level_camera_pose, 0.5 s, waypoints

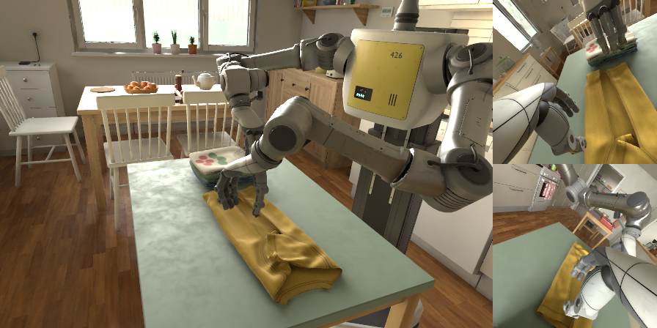R 39 359 860, 2 100 -5, 44 -5 -89, 49, tips 13 18 134, 25 83 136, 7 84 136, -11 84 131. L 15 382 625, 4 100 -3, 79 -5 -61, 49, tips 13 -18 134, 25 -84 136, 7 -84 136, -11 -84 131. Camera 489, 2 41 91, 100 -5 0
R510590465502600495544495411049t500500500i500500500m500500500r500500500 L504596406504600497579495439049t500500500i500500500m500500500r500500500

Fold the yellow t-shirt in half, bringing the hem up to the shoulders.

R510609464501600497542497409050t500499500i500501500r500501500 L485607446500600500548500412050i500499500m500499500r500499500
